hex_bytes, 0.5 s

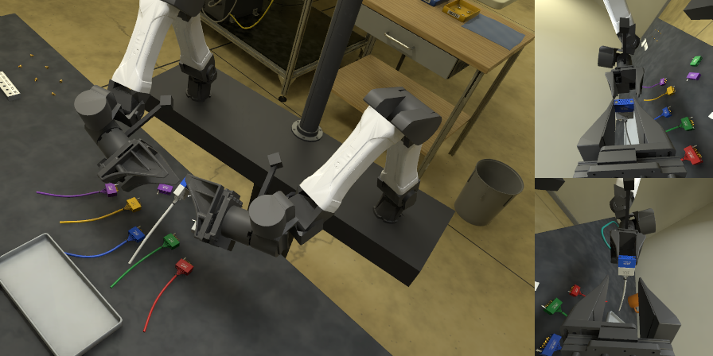R -60 654 626, 67 14 -73, -37 -79 -49, 50. L -10 639 605, -89 15 43, 37 79 50, 31. Camera 1659, 14 70 70, 98 -19 0

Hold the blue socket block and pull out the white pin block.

7D98309907FC7D175C555800800800800800800A59
